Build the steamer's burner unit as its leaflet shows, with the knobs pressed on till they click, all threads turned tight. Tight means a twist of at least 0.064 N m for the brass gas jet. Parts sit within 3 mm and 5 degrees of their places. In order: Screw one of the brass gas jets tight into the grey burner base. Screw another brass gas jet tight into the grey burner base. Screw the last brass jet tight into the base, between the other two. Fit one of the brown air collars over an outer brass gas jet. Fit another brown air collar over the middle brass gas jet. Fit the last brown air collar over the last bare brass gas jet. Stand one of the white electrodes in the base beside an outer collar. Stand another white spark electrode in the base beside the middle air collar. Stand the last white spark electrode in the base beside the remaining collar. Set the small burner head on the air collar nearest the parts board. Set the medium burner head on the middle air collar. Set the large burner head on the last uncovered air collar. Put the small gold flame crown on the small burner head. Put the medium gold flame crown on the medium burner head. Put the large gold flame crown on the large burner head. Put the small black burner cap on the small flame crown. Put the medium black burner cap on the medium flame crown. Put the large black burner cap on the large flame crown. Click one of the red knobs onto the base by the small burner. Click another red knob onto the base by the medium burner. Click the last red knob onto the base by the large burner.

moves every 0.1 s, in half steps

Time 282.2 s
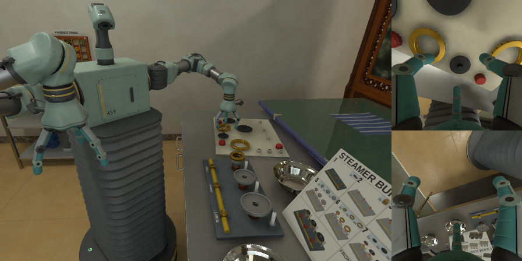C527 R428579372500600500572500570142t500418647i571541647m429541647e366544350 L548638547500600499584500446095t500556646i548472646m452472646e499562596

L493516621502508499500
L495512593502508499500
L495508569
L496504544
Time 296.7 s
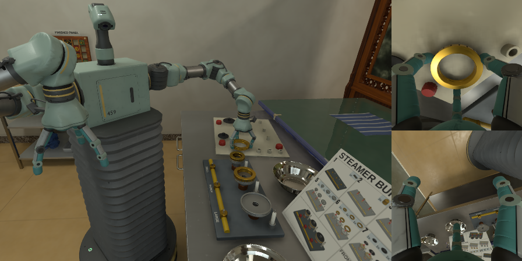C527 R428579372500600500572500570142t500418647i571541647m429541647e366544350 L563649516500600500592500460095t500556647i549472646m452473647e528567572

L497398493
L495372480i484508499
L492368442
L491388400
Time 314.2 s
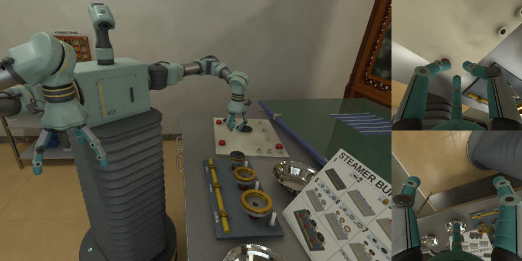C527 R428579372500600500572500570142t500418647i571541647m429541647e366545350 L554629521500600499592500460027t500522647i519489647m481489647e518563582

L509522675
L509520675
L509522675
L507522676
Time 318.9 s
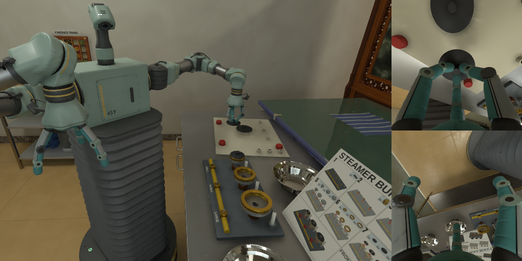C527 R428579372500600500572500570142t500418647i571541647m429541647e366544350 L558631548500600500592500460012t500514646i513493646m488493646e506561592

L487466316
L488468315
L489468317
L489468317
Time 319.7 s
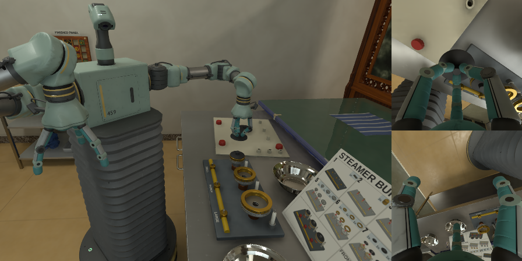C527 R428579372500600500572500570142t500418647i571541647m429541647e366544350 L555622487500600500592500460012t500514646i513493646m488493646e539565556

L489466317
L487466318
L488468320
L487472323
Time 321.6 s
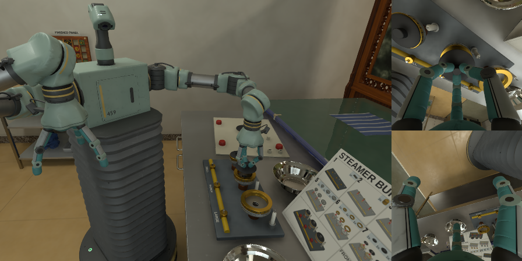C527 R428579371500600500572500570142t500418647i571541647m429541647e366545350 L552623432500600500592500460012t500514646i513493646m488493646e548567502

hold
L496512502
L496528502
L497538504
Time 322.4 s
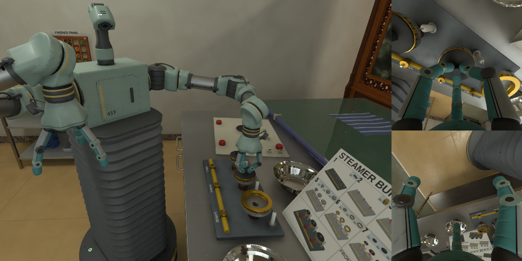C527 R428579371500600500572500570142t500418647i571541647m429541647e366545350 L552630432500600500592500460012t500514646i513493646m488493646e548571503

hold
L498500501t500489494i487509492m512507493
Lt500496498i496503498m504502498
Lt500501500i501500500m499500500
Lt500502500i502499500m498499500
Lt500503500i503498500m497499500
Lt500504500i503498500m497498500
Lt500506500i505497500m495497500
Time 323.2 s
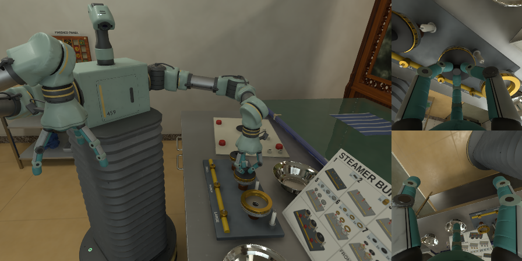C527 R428579371500600500572500570142t500418647i571541647m429541647e366545350 L552630432500600500592500460019t500518646i516492646m485492646e548571503

Lt500506501i505496501
Lt500506501i505496501m495497501
Li504497501
L499494503t500504501m498499501
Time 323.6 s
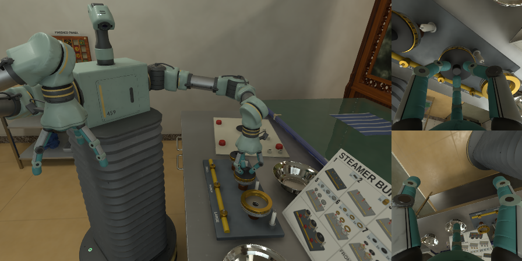C527 R428579371500600500572500570142t500418647i571541647m429541647e366545350 L551630432500600500592500460029t500523646i520489646m481489646e548571503

L499474503
L502448508t500496498i496503498m505503498
L505428535t500489496i487508494m513507494
L512426572t500483493i481511490m519511490
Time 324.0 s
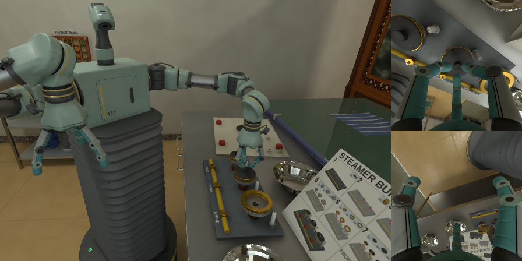C527 R428579371500600501572500570142t500418647i571541647m429541647e366545350 L552623434500600500592500460015t500517644i514492643m488493643e548567504

L518452613t500500501i500500501m500500501
L525482643t500507504i509495505m490494505
L529508661
L532520666
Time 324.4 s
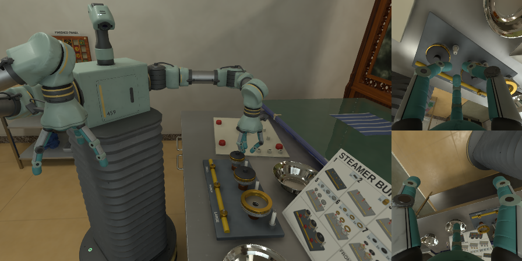C527 R428579371500600500572500570142t500418647i571541647m429541647e366545350 L556619452500600500592499460023t500520647i517491646m484491646e548564522

L531524669t500502500
L530524667
L528524668
L530524667
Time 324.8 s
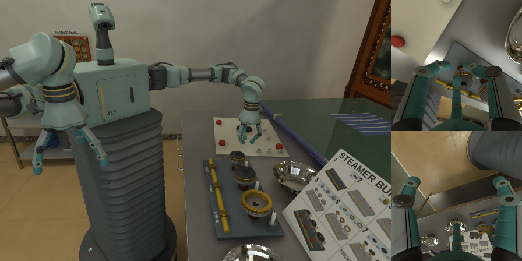C527 R428579372500600500572500570142t500418647i571541647m429541647e366545350 L561623478500600500592500460027t500522647i519490647m481489647e543565546

L528526668
L530526667
L530526667
L530526667
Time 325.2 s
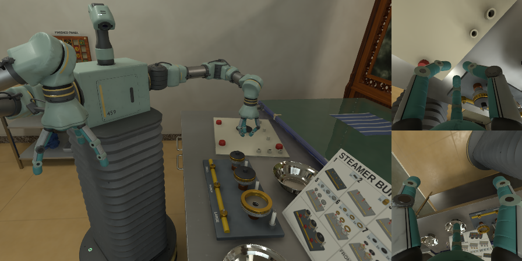C527 R428579372500600500572500570142t500418647i571541647m429541647e366545350 L566628504500600500592500460027t500522647i519490647m481489647e532565566

L530526667
L528524668
L528524668
L530524667
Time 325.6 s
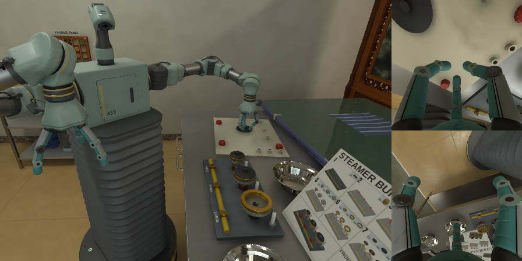C527 R428579372500600500572500570142t500418647i571541647m429541647e366545350 L571632530500600500592500460028t500522647i519489647m481489647e522563579

L527524662e454494544
L528522653e463498533
L524518635e473504524
L519516615
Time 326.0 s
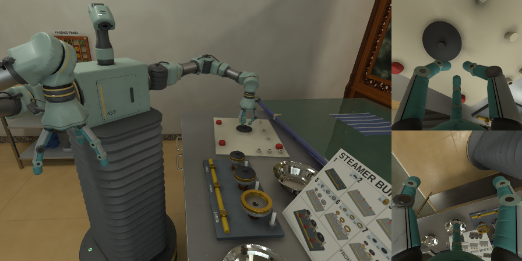C527 R428579372500600500572500570142t500418647i571541647m429541647e366545350 L577637556500600499592500460028t500522647i519489647m481489647e515562585

L513512589
L509508566
L505502539
hold
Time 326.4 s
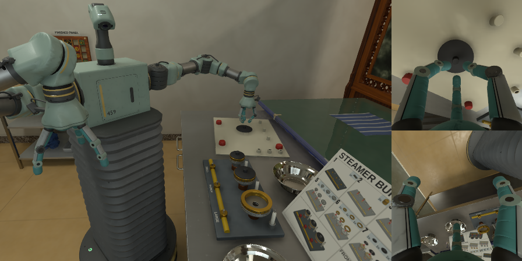C527 R428579372500600500572500570142t500418647i571541647m429541647e366545350 L578639566500600500592500460028t500522647i519489647m481489647e513562587

hold
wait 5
L495496498
hold
hold
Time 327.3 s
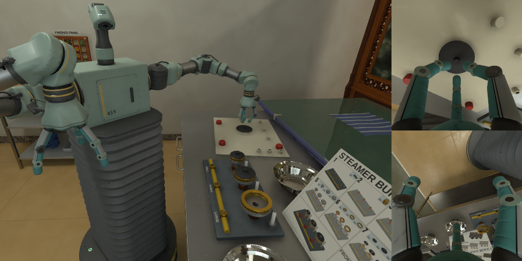C527 R428579372500600500572500570142t500418647i571541647m429541647e366545350 L578639567500600500592500460028t500522647i519489647m481489647e513562587

L497496499
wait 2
L497520499
L497544499
L498556501
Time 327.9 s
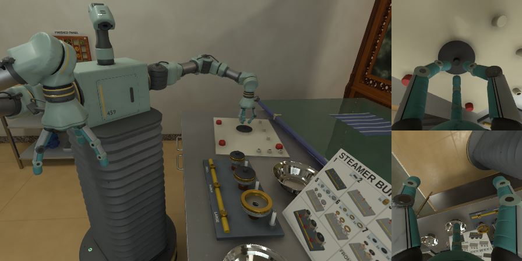C527 R428579372500600500572500570142t500418647i571541647m429541647e366545350 L578641566500600500592500460028t500522647i519489647m481489647e513563586

L498552501
L498534501
hold
hold
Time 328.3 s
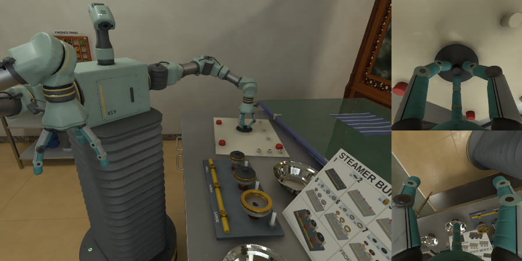C527 R428579372500600500572500570142t500418647i571541647m429541647e366545350 L579648566500600500592500460028t500522647i519489647m481489647e515563585

hold
hold
L498498501
Lt500496500i496502500m504502500
Lt500491500i493504500m507504500
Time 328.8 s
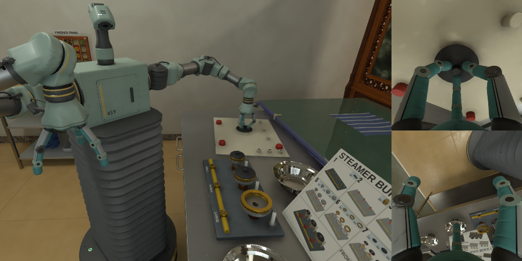C527 R428579372500600500572500570142t500418647i571541647m429541647e366545350 L579649566500600500592500460027t500522647i519490647m482489647e515564585

Lt500496499i494503498m506503498
Lt500498500i497501500m503502500
Lt500498499i498501499m502501499
L497496499t500492497i491505496m509505496
Lt500487494i484509491m516509491
Lt500486493i481511489m519511489
L497492499i482510489
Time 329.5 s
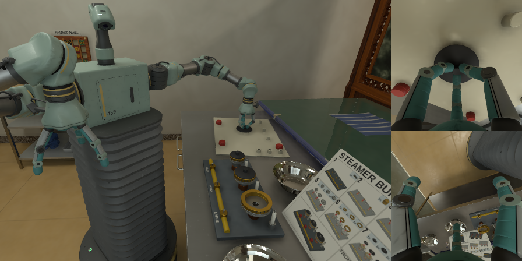C527 R428579372500600500572500570142t500418647i571541647m429541647e366545350 L578649566500600500592500460012t500514646i513493646m488493646e515564585

L496468497m517510489
L495440489
L490420450
L484416404
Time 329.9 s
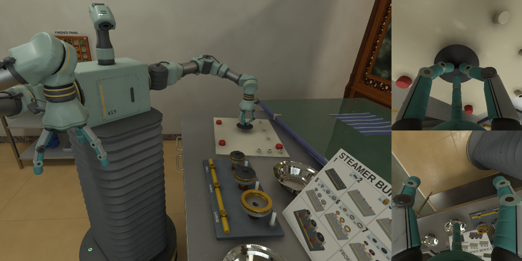C527 R429579372500600500572500570142t500418647i571541647m429541647e366545350 L578643565500600500592500460012t500514646i513493646m488493646e514562586

L478424360
L476440337
L475452324
L473460320
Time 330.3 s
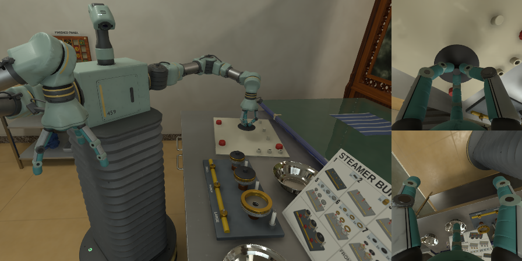C527 R428579372500600500572500570142t500418647i571541647m429541647e366545350 L575633542500600500592500460012t500514646i513493646m488493646e518562582

L471462321
L470462319
L470462319
Re502502499 L472462319e582510388
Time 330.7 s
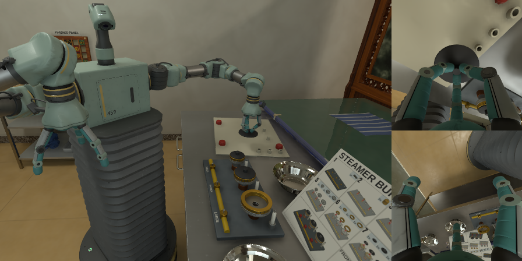C527 R428579372500600500572500570142t500418647i571541647m429541647e366545350 L571628514500600500592500460012t500514646i513493646m488493646e529565570

L472462319
L472462319
L470460319
L470462319
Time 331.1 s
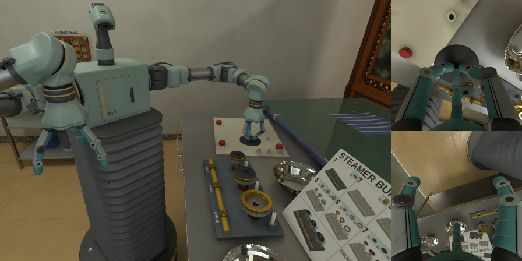C527 R428579372500600500572500570142t500418647i571541647m429541647e366545350 L567623482500600500592500460012t500514646i513493646m488493646e541565551

L470460319
L470462319
L470462319
L470462319
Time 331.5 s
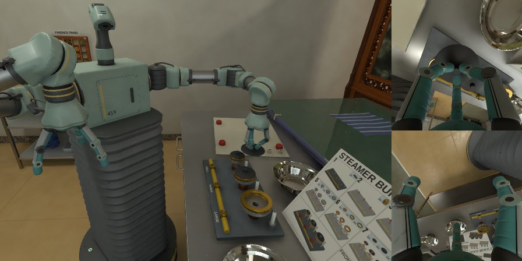C527 R428579372500600500572500570142t500418647i571541647m429541647e366545350 L563619457500600500592500460012t500514646i513493646m488493646e548564526

L470462319
L470462319
L471462321
L471464321
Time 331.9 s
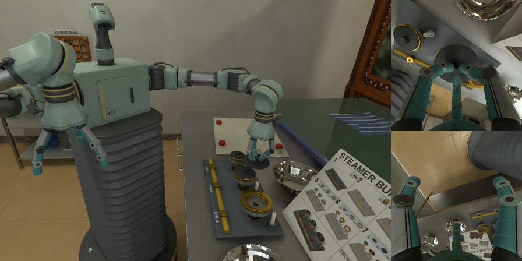C527 R428579371500600500572500570142t500418647i571541647m429541647e366545350 L559613425500600501592501460012t500514646i513493646m488493646e547561498

L471474326
L474490336
L478522369
L484548406
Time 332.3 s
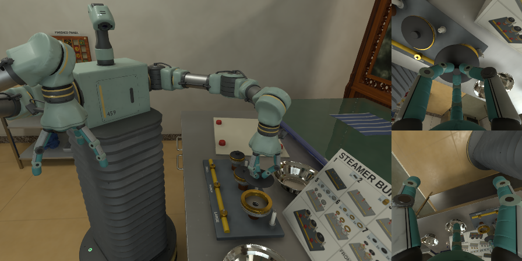C527 R428579371500600500572500570142t500418647i571541647m429541647e366545350 L555613400500600501592501460012t500514646i513493646m488493646e538558471

L491562447
L496558478
L499538494
hold
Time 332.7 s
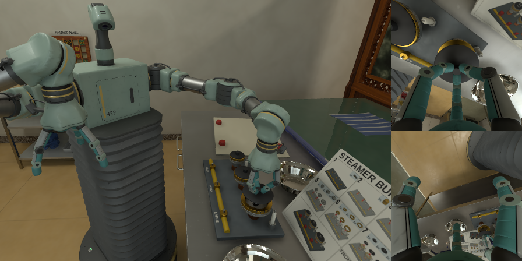C527 R428579371500600500572500570142t500418647i571541647m429541647e366545350 L554622395500600500592500460012t500514646i513493646m488493646e533564463

hold
L497496504
hold
Lm518509489
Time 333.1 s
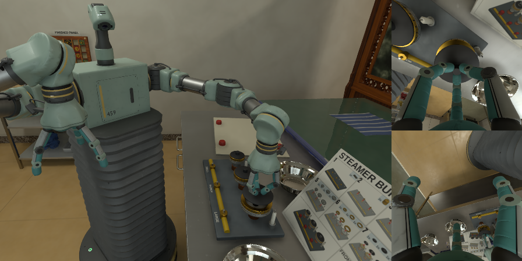C527 R428579371500600501572500570142t500418647i571541647m429541647e366545350 L554623395500600500592500460012t500514646i513493646m488493646e533565463

hold
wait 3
L499494507
L500494509
hold
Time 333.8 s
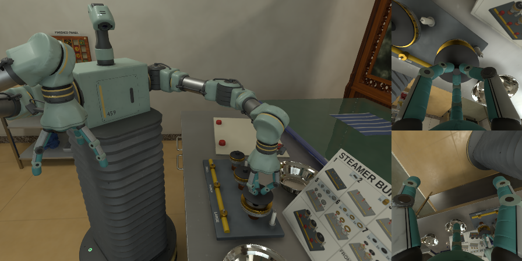C527 R428579371500600501572500570142t500418647i571541647m429541647e366545350 L554623395500600500592500460012t500514646i513493646m488493646e534565464

hold
hold
hold
L497510504
L497526504
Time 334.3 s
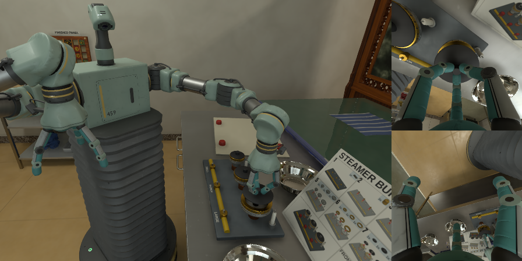C527 R428579371500600501572500570142t500418647i571541647m429541647e366545350 L554623396500600500592500460012t500514646i513493646m488493646e534565464

L498536505
L498534505
L498520505
hold
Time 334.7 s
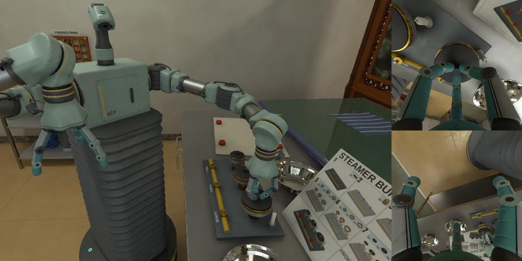C527 R428579371500600501572500570142t500418647i571541647m429541647e366545350 L554629396500600500592500460012t500514646i513493646m488493646e534569464

L497500504
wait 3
Lt500493497i491505495m509505495
Lt500501500i499500500m501500500
Lt500502500i501499500m499499500
L497494504t500503500i502499500m498499500
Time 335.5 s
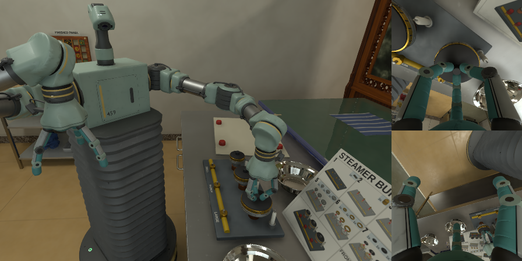C527 R428579371500600500572500570142t500418647i571541647m429541647e366545350 L554629396500600500592500460015t500516646i514492647m487492647e534569464

Lt500503500i503498500m497498500
L498490505t500508500i507496500m492496500
L499472512t500513500i511493500m488493500
L498454528
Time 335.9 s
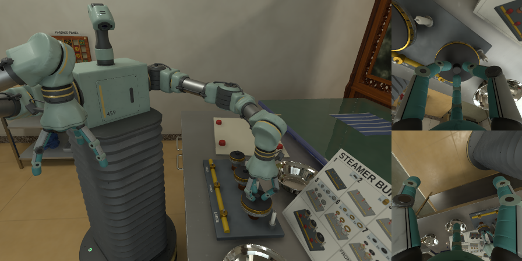C527 R428579371500600501572500570142t500418647i571541647m429541647e366545350 L554629396500600500592500460026t500521646i518490646m482490646e534568464

L492450563m493496500
L488460601i503498500
L483476638
L481488661
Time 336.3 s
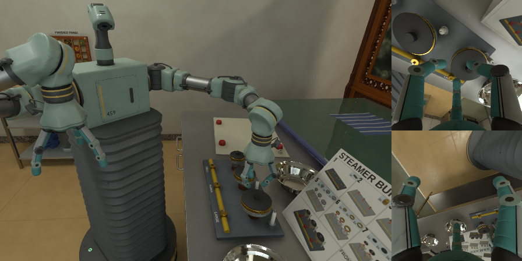C527 R428579371500600501572500570142t500418647i571541647m429541647e366545350 L553622408501600500592499460045t500530646i526485646m474485646e542565478

L479496676e547518670
L477500681
L477500681
L477500681
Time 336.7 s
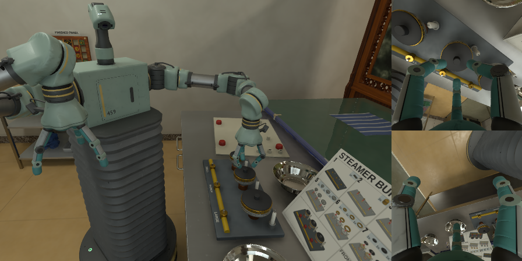C527 R428579371500600501572500570142t500418647i571541647m429541647e366544350 L550622435501600499592499460045t500530646i527485646m474485646e548567506

L475500682
L475500682
L475500682
L477500681
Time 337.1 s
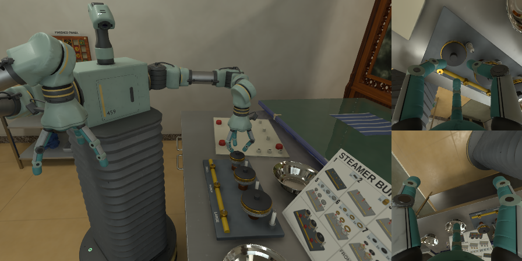C527 R428579371500600501572500570142t500418647i571541647m429541647e366544350 L547622459501600499592499460045t500530646i527485646m474485646e546567534

L477498681
L477498681
L476498679
L476500679
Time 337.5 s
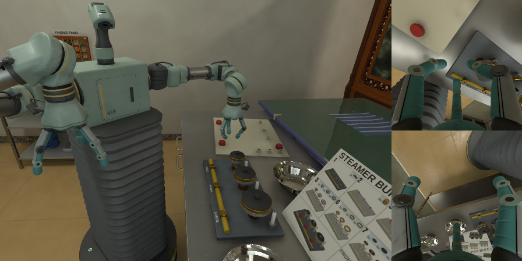C527 R428579372500600500572500570142t500418647i571541647m429541647e366544350 L544622491500600499592499460045t500530646i527485646m474485646e536565561

L476516670
L478538656e388480623
L482562621e412490586
L486580584
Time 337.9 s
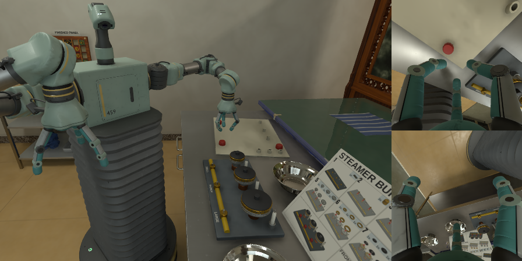C527 R428579372500600500572500570142t500418647i571541647m429541647e366545350 L541627516500600500592500460045t500530646i527485646m474485646e518562582

L493580545
L495570522
L497548508
hold
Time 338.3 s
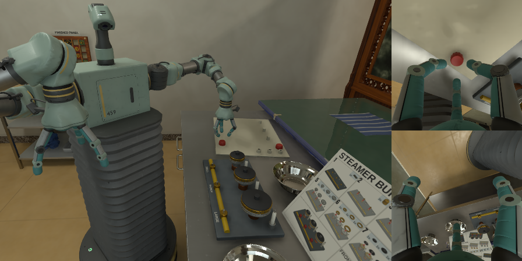C527 R428579371500600500572500570142t500418647i571541647m429541647e366545350 L540639521500600500592500460045t500530646i527485646m474485646e515562585

hold
hold
hold
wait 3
L498498496
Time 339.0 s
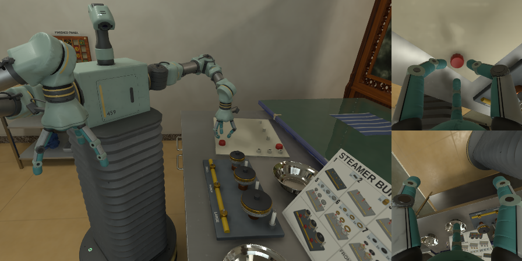C527 R428579372500600500572500570142t500418647i571541647m429541647e366545350 L540640521500600500592500460045t500530646i527485646m474485646e515562585

hold
hold
hold
hold
L497520499
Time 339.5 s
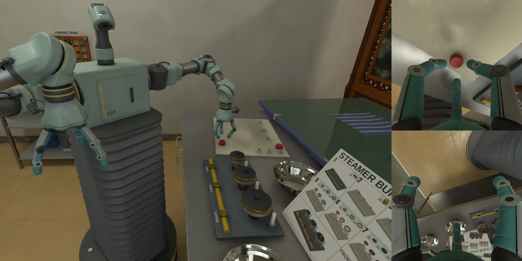C527 R428579372500600500572500570142t500418647i571541647m429541647e366545350 L540640521500600500592500460045t500530646i527485646m474485646e516562584

L497542499
L497556499
L498552501
L496536502
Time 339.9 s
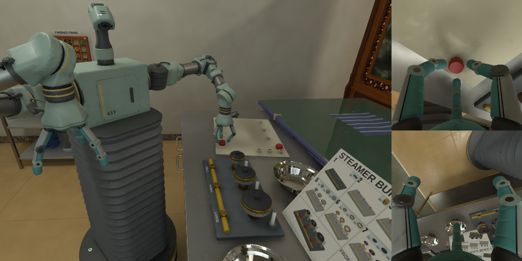C527 R428579372500600500572500570142t500418647i571541647m429541647e366545350 L540647521500600500592500460045t500530646i527485646m474485646e518563583

hold
hold
hold
L498498501
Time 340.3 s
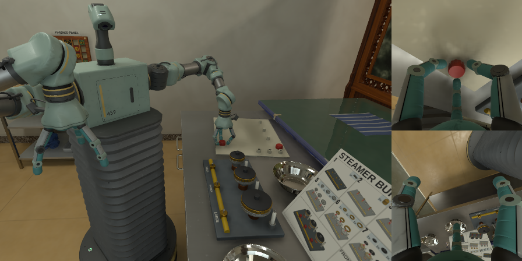C527 R428579372500600500572500570142t500418647i571541647m429541647e366545350 L540650521500600500592500460045t500530646i527485646m474485646e518563582

hold
Lt500497500i497502500m503502500
Lt500489500i490506500m510505500
Lt500492500i493504500m507504500
Lt500492497i488507495m512507495
Lt500481490i474515484m526515484
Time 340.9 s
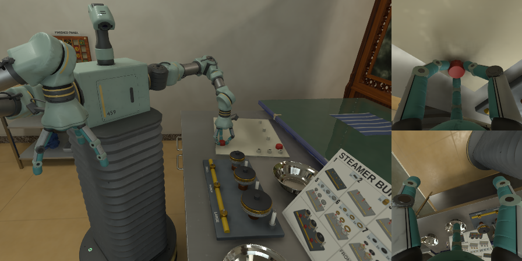C527 R428579372500600500572500570142t500418647i571541647m429541647e366545350 L540650521500600500592500460032t500523646i521488647m479488647e518563582

Lt500469481i462522468m538522469
L498492501t500469481i462522469
L497470499t500475486i468518477m530517478
L496446491t500477488i471517480m527516481
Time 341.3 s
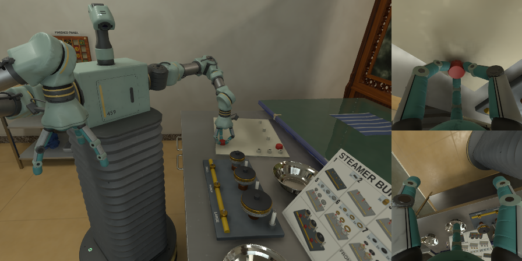C527 R428579372500600500572500570142t500418647i571541647m429541647e366545350 L540650521500600500592500460027t500522645i519489645m482489645e518563582

L486432456
L473432413
L462448372
L456464350
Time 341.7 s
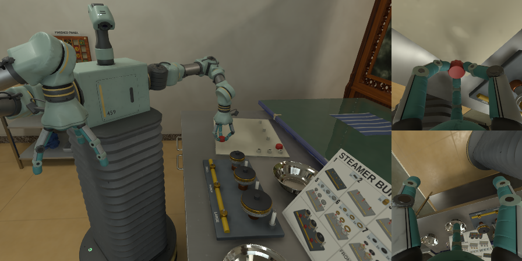C527 R428579372500600500572500570142t500418647i571541647m429541647e366545350 L537640511500600500592500460028t500522645i520489645m482489645e523564578

L452476337e610532358
L451480335e604526336
L451482340
L453484348
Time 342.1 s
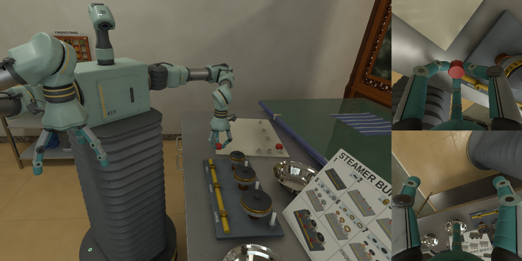C527 R428579371500600500572500570142t500418647i571541647m429541647e366545350 L530637485500600500592500460028t500522645i520489645m482489645e539569555

L457486366
L463488383
L471490410
L478492435
